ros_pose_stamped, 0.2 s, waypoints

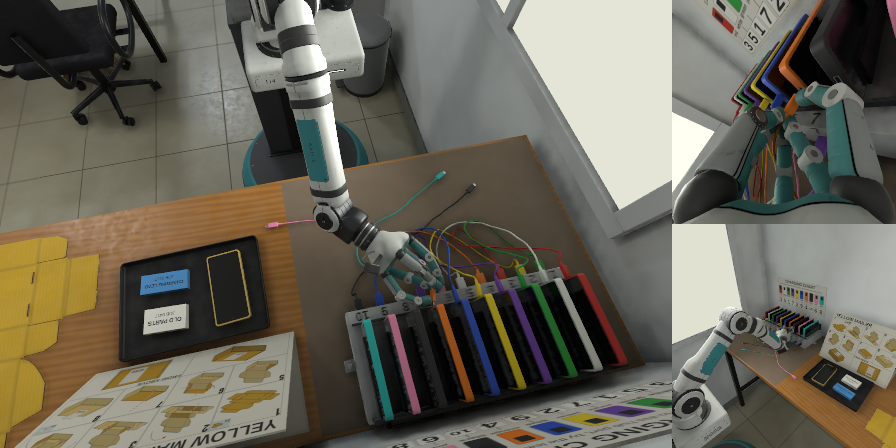R 803 214 915, 73 67 -10, -17 5 -98, 0, tips 0 -9 148, 34 -12 146, 3 1 149, -5 8 148, -9 -3 148. Base. Camera 921 6 1599, -39 5 -92, 18 98 -2
pose: {position: {x: 0.8026, y: 0.2144, z: 0.9154}, orientation: {x: -0.654, y: 0.348, z: -0.224, w: 0.633}}
gripper: {position: 0.0000}
thumb: {thumb_x: 0.0000, thumb_y: -0.0092, thumb_z: 0.1475}
index: {index_x: 0.0343, index_y: -0.0122, index_z: 0.1458}
middle: {middle_x: 0.0033, middle_y: 0.0011, middle_z: 0.1487}
ring: {ring_x: -0.0053, ring_y: 0.0081, ring_z: 0.1482}
little: {little_x: -0.0093, little_y: -0.0026, little_z: 0.1480}
base: {forward: 0.0000, left: 0.0000, turn_left: 0.000}

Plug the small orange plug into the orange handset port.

pose: {position: {x: 0.8055, y: 0.2146, z: 0.9151}, orientation: {x: -0.654, y: 0.348, z: -0.224, w: 0.633}}
thumb: {thumb_x: 0.0000, thumb_y: 0.0011, thumb_z: 0.1420}
index: {index_x: 0.0248, index_y: -0.0085, index_z: 0.1422}
middle: {middle_x: -0.0079, middle_y: -0.0108, middle_z: 0.1401}
ring: {ring_x: 0.0043, ring_y: -0.0060, ring_z: 0.1377}
little: {little_x: 0.0063, little_y: 0.0018, little_z: 0.1377}
base: {forward: 0.0001, left: 0.0002, turn_left: 0.000}
